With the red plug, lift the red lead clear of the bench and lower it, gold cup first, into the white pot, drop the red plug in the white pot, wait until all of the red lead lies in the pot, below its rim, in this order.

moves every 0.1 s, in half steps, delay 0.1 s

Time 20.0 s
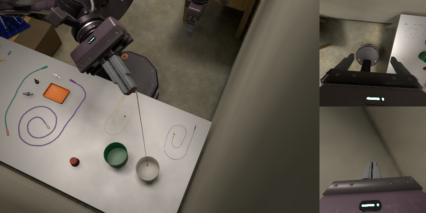C565 R487613309556513418424549456003e396645401 L535713436500600500459500409110e499635514

hold
hold
hold
hold
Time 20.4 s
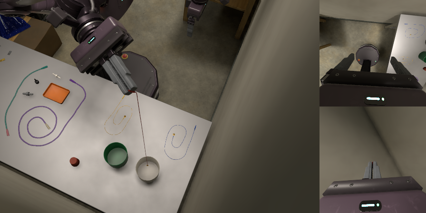C565 R487613309556513418424549456003e396645401 L535713436500600500459500409110e499635514

hold
hold
hold
hold
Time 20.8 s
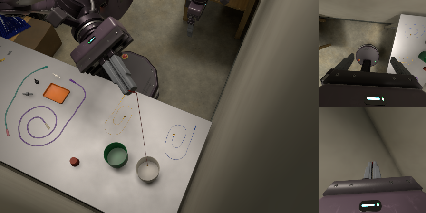C565 R487613309556513418424549456003e396645401 L535713436500600500459500409110e499635514

hold
hold
hold
hold
